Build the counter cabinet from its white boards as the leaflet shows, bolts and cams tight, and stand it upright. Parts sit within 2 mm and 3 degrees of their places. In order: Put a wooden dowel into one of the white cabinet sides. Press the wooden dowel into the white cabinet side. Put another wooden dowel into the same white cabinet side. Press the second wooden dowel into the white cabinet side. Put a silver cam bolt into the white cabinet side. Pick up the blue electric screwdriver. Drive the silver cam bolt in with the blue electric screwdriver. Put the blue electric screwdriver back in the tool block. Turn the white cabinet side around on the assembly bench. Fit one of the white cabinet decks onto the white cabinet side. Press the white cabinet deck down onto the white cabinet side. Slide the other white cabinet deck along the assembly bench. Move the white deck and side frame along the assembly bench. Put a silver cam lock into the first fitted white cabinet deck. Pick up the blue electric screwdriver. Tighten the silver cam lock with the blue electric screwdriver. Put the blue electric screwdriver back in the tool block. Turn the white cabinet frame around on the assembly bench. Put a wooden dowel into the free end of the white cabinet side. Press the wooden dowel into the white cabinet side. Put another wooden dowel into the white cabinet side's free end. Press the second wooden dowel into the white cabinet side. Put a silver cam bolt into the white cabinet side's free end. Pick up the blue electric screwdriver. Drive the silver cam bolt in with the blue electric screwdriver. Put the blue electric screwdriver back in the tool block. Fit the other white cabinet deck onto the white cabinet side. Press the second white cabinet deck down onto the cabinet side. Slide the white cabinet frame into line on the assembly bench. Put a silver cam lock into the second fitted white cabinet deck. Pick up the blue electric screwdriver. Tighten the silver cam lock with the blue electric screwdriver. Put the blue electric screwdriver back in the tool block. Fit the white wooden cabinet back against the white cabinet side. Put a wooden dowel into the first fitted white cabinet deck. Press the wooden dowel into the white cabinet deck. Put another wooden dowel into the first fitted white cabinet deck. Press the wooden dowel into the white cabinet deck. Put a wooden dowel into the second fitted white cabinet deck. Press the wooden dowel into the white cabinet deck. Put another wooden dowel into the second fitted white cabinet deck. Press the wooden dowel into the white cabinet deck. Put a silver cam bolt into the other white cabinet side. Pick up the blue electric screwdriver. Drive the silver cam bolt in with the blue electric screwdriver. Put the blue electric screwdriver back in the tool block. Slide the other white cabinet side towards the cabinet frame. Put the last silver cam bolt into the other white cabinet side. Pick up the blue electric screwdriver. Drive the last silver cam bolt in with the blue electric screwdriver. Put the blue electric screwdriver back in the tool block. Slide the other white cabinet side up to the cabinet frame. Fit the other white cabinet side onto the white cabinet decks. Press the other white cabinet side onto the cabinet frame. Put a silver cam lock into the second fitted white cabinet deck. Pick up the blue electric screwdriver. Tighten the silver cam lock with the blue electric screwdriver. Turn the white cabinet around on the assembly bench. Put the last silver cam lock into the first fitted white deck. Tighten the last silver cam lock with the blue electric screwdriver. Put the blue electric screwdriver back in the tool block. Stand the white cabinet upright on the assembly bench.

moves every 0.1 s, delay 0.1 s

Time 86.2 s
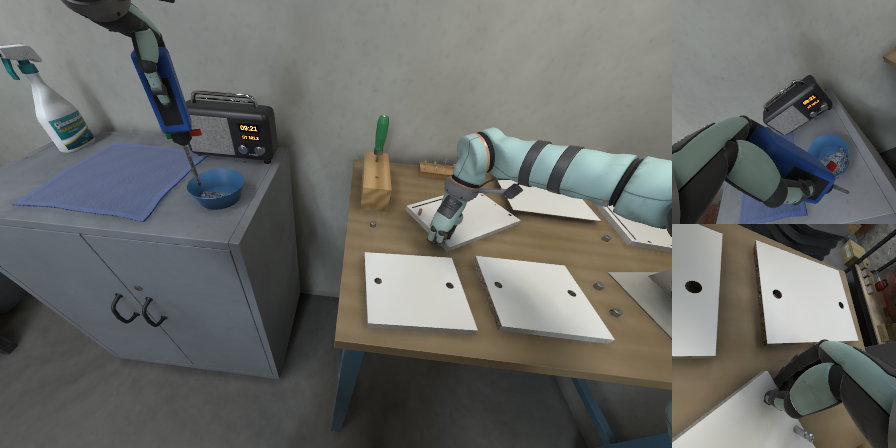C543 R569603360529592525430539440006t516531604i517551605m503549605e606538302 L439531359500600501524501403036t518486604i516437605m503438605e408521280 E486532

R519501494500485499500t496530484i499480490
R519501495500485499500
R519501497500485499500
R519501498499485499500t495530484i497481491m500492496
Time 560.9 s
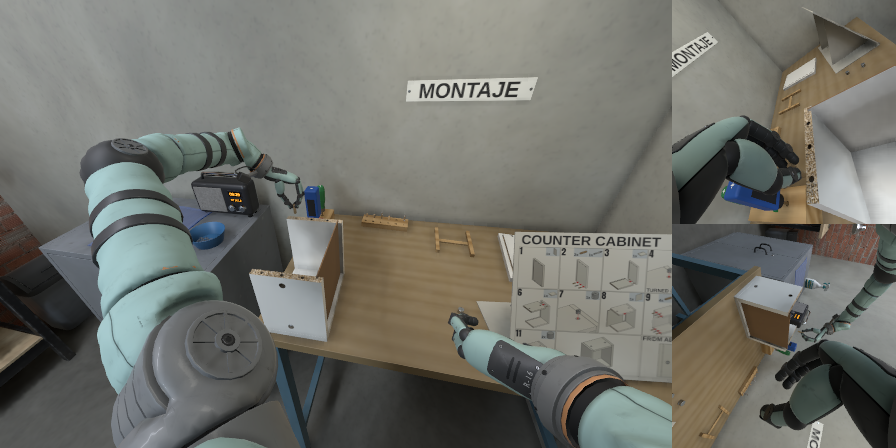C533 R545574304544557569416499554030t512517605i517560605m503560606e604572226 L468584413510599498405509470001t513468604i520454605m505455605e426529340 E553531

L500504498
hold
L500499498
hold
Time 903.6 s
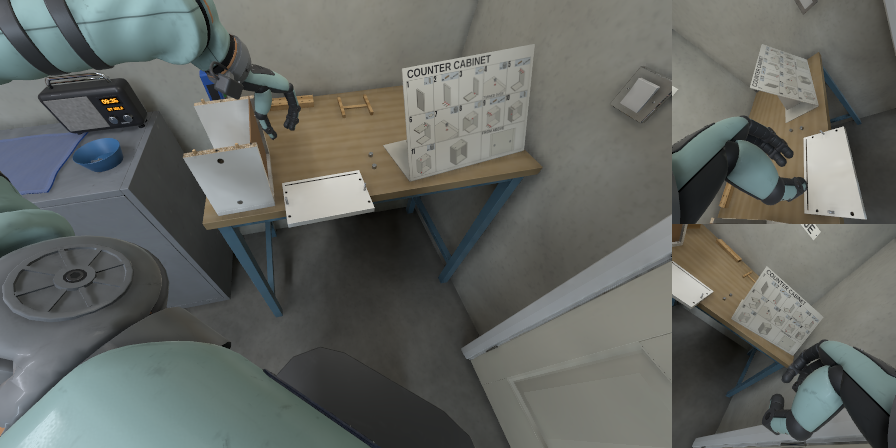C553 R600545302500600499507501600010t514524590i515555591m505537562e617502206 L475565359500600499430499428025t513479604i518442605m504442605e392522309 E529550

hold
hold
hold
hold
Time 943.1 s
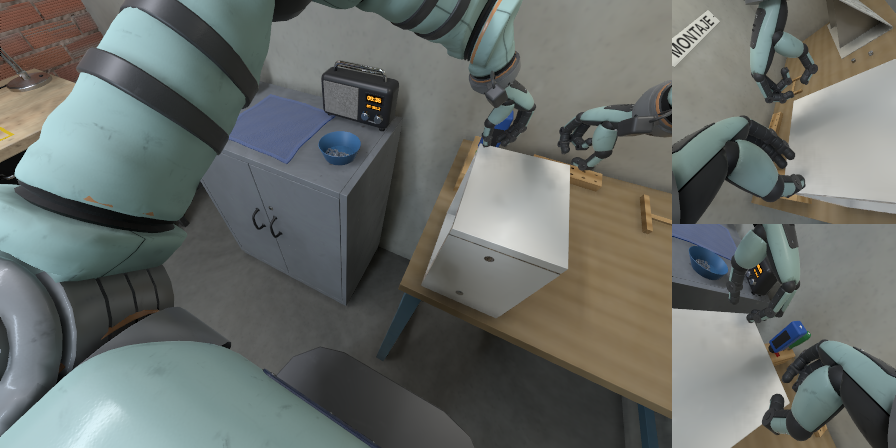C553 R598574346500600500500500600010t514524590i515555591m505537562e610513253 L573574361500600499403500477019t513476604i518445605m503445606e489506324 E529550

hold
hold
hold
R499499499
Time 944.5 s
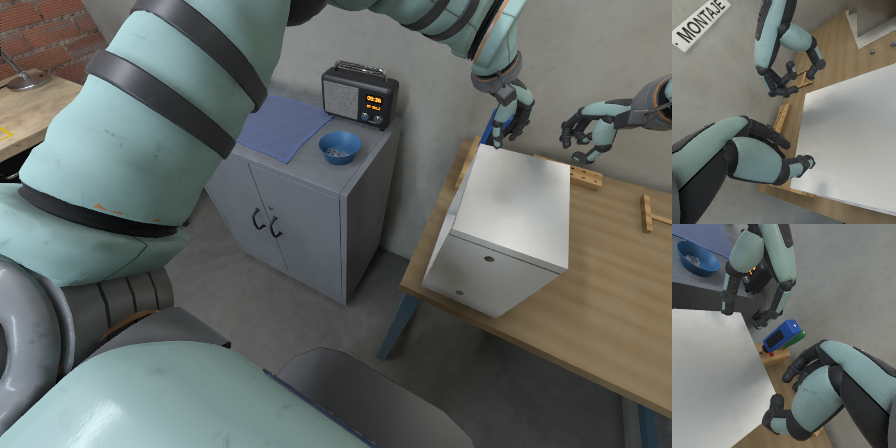C553 R599574348500600500502500600010t514524590i515555591m505537562e610513253 L573574362500600500404500473033t549456596i520408602m503413609e489506324 E529550

Lt498457466i502473481m500462480
hold
Lt491489491i500502502m500495496
Lt499503505i498537517m500520513
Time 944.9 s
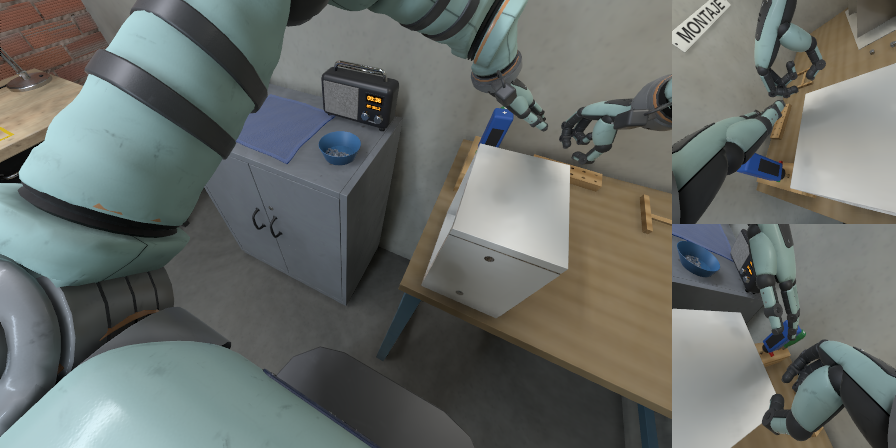C553 R599574348500600500502500600010t514524590i515555591m505537562e610513253 L573574362500600500404500473023t549414563i522382584m503375590e489506324 E529550

Lt498514514i496574503m501567512
Lt491523519i496576472m501589480
Lt480526517i497548455m501568454
Lt484519510i499516465m501530450
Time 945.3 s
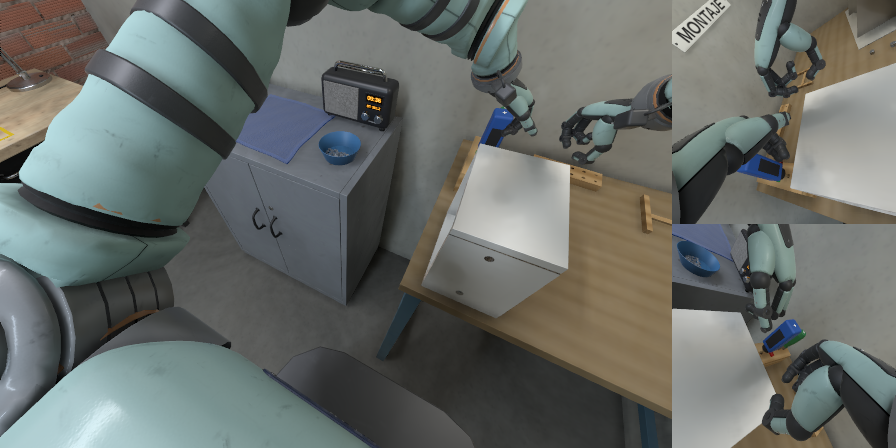C553 R599574348500600500502500600010t514524590i515555591m505537562e610513253 L573574362500600500404500473000t541433581i518464570m504462581e489506324 E529550

Lt488512505m500504473
Lt496505501i500500495
Lt498503501i500499497
Rt503502501i499503502m500500501
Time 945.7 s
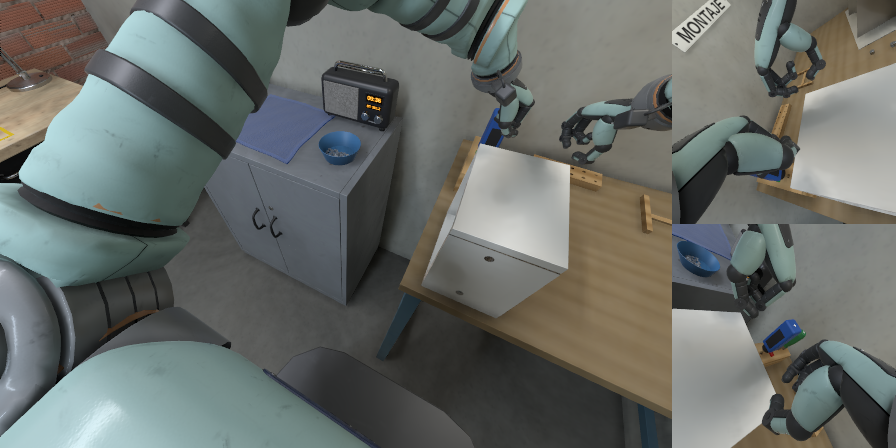C553 R599574348500600500502500600010t514524590i515555591m505537562e610513253 L573574362500600500404500473000t530444585i518465555m504466554e489506324 E529550

Rt521512502i499517507m499499513 Lt499501500
Rt536527496i500539506m498524538 Lt500501500
Rt538541484i504556493m498568537 Lt499500500
Rt521548474i508548484m499586514
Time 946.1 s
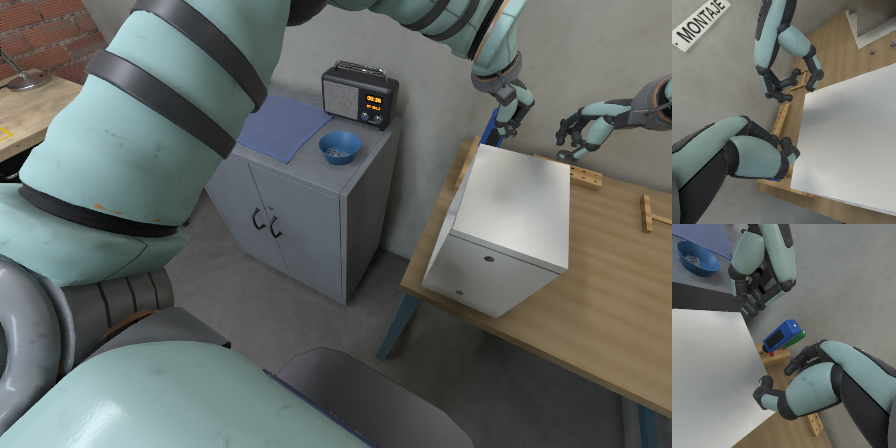C553 R599574348500600500502500600016t548544589i514590599m504555599e610513253 L573574362500600500404500473000t529445586i518464554m504466554e489506324 E529550

Rt499543472i507526487m500569491
Rt490528482i505508494
Rt492512492i502495504m500508494
Rt497498503i500464515m500482510
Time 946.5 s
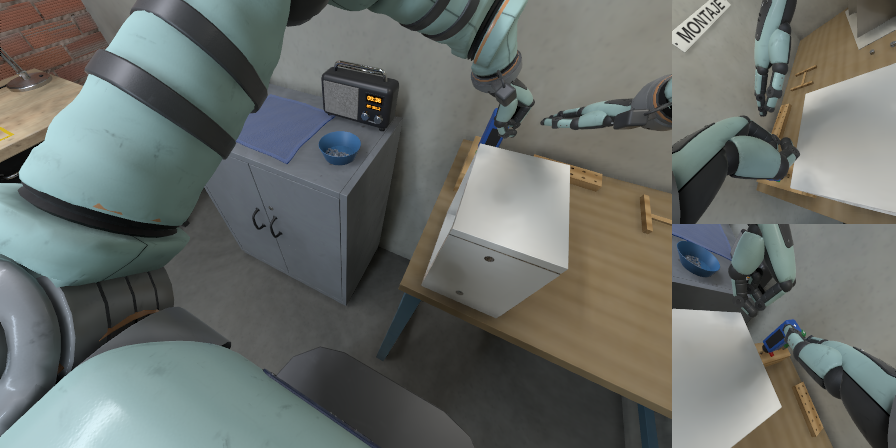C553 R599574348500600500502500600021t550586563i521615586m503623591e610513253 L573574362500600500404500473000t529445586i518464554m504466554e489506324 E529550

Rt498485514i497428499m501434510
Rt490476520i496427469m501413478
Rt483475517i497454456m501431455
Rt483483511i498485467
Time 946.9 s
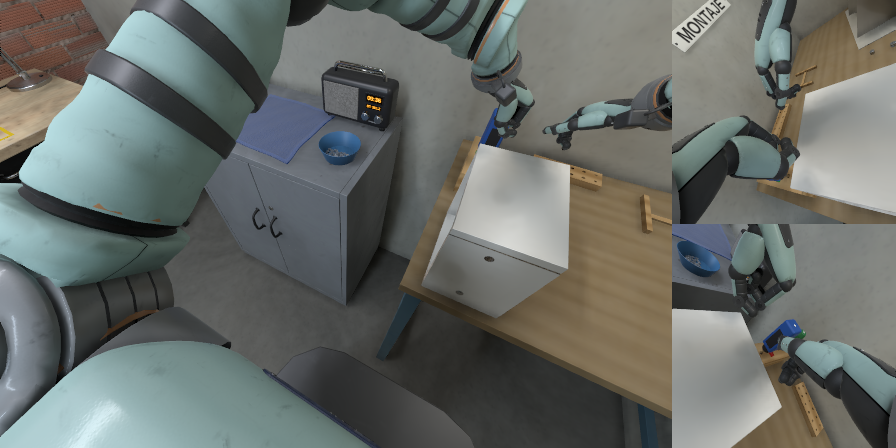C553 R599574348500600500502500600000t541566581i518537569m504538580e610513253 L573574362500600500404500473000t529445586i518464554m504466554e489506324 E529550

Rt489489505
Rt496496501i500500495m500500493
Rt498497501i500500496m500500495
R499501499m500501496 L499501499
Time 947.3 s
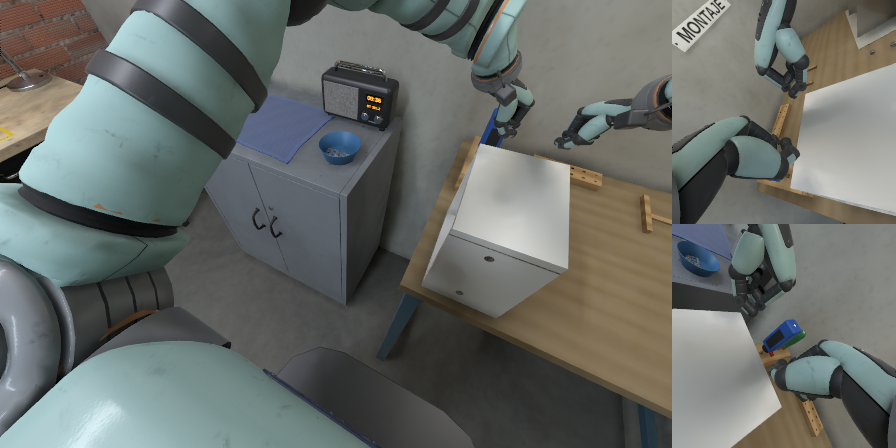C553 R599574348500600500502500600000t530557585i517535555m505533557e610513253 L573574362500600500404500473000t529445586i518464554m504466554e489506324 E529550

R499505499t499498500m500501497 L499505499
R499511500 L499510500
R499515500e499506506 L499515500
R499516500e499506505 L499517500
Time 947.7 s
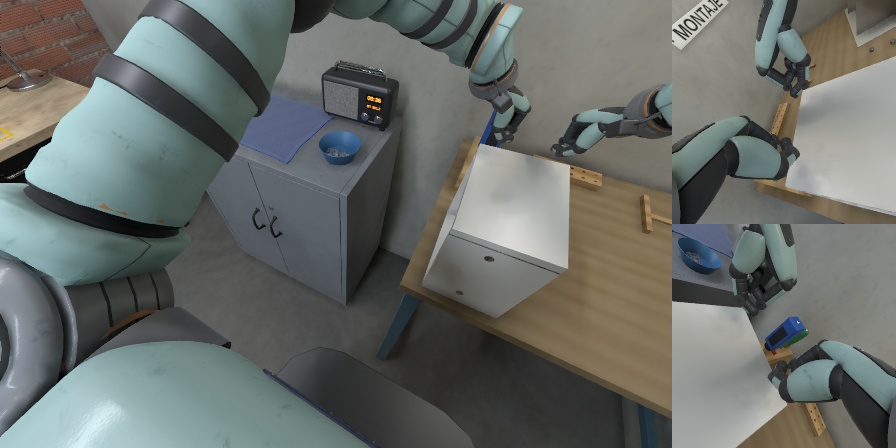C553 R599579348500600500502500600000t530555585i517535553m505534554e610515254 L574579362500600500404500473000t529445586i518464554m504466554e490509325 E529550

R499514500e500507504 L499514499
R499511499e500507505 L499510499
R499507498 L499506499
R498505498 L499504499
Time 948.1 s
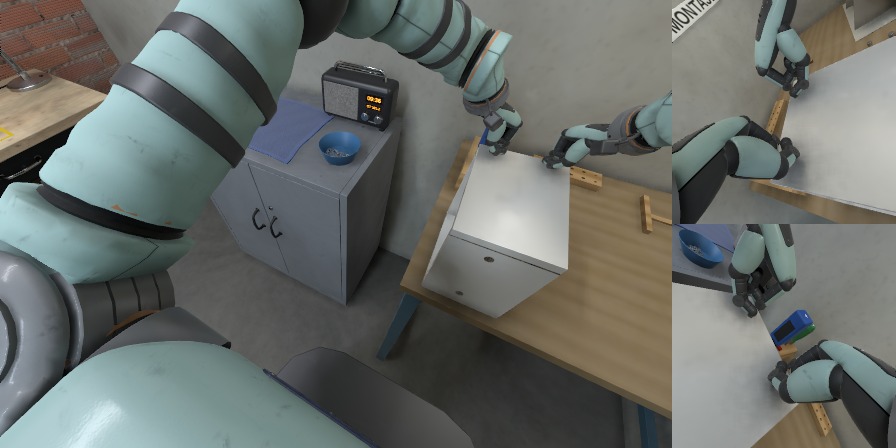C553 R600585348500600500502500600000t530555585i517535553m505534554e610516255 L574585362500600500404500473000t529445586i518464554m504466554e491511326 E529550

R498504499 L498504499
R499504500 L498504499
R499505499t499500501 L498505499
R499507499 L499506499
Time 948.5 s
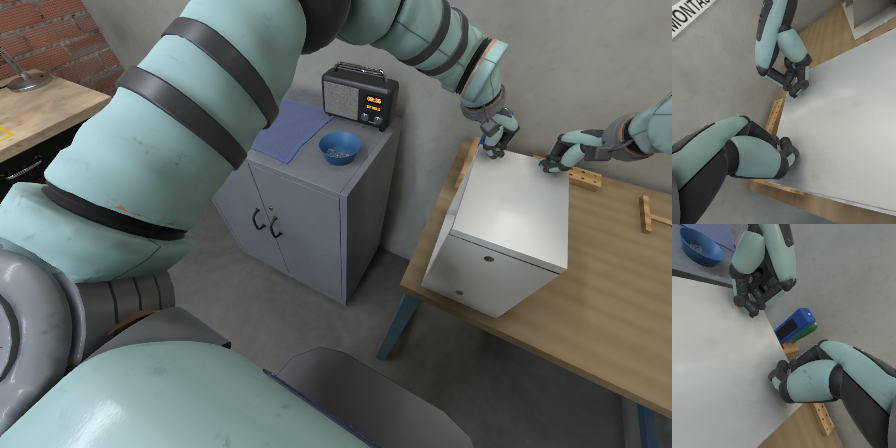C553 R600586348500600501502499600000t529556583i517535553m505534554e611517257 L574587363501600500404501473000t528444584i518464554m504466554e492513327 E529550

R500509500 L500508500
R500509501 L500508500t501502503
R500510501 L500509500
Rt500497504 Lt501503504
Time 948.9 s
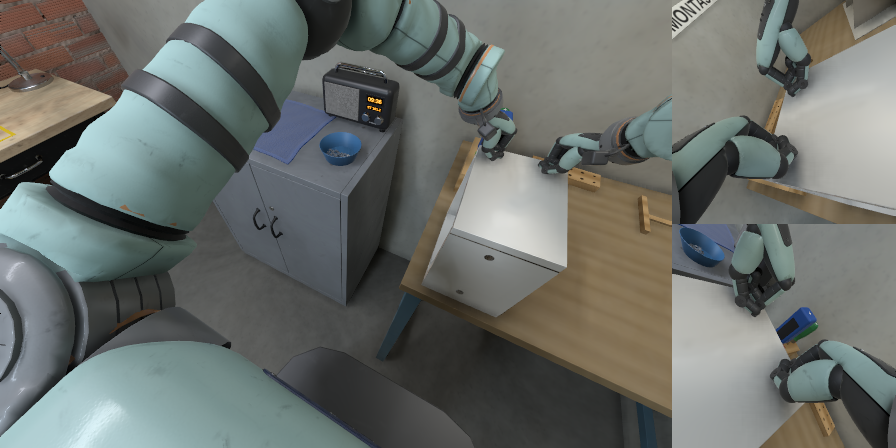C553 R600587349500600501502499600000t528557582i517535553m505534554e612519258 L574588364501600500404501472000t528443582i518464553m504466554e492514329 E529550

Rt500497505 L501508500500500501500t501504505i500501500
Rt500496505
Rt500496506 Lt501505505
Rt501495506 Lt502505506
Rt501495507
Rt501494507 Lt502506507
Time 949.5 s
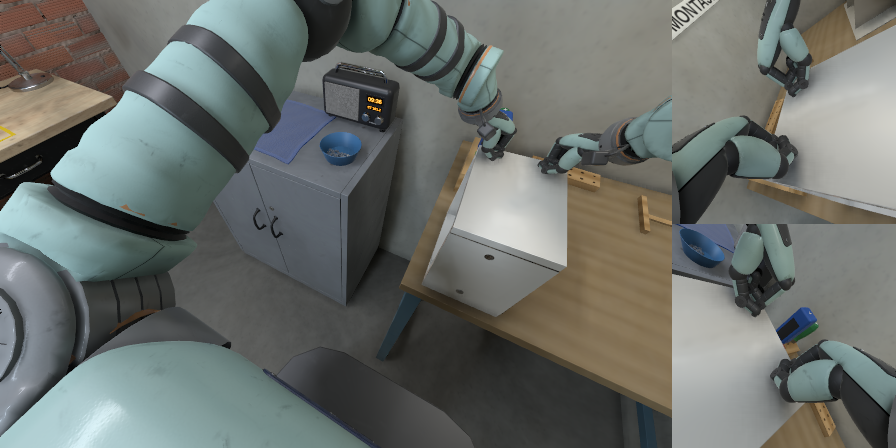C553 R600587349500600502502498600000t528557583i517535553m505534554e612519258 L574588364502600500404502472000t528443583i518464553m504466554e492514329 E529550

Rt501494508
Rt501493508
R500510501t501493509 L501509499t502507508
R500511501t501492509 L500511499
R500512501t501491510 L500512499t502508509
R500513501 L501514500
R500514501t501490511 L501515500t502509510
R500515501t502489511 L501516499t502510510
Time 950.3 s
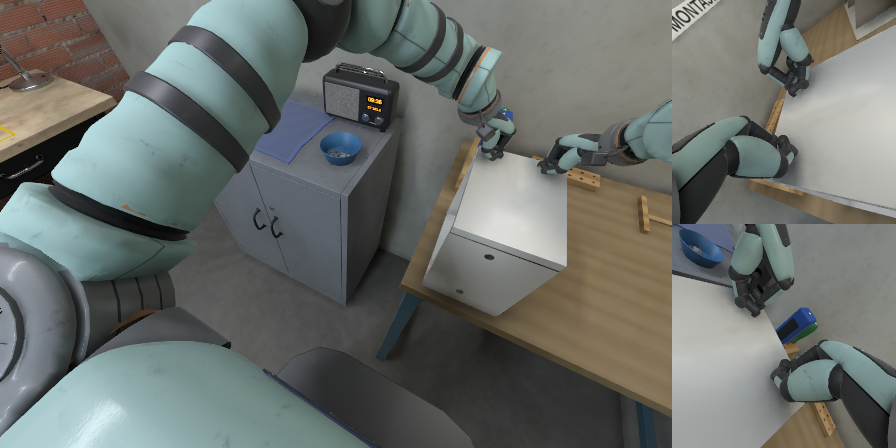C553 R600588350499600502502498600000t528558583i517535553m505534554e612519258 L575588364503600500404503472000t529443583i518464553m504466554e493515330 E529550

Rt502488512 L501517500t502511511
R501515501
Rt503487512 Lt502512512
Rt503486513 Lt503513512
Rt503485513
Rt503484513 Lt503514513
Rt503484514 Lt503515513
Rt503483514 Lt503516514
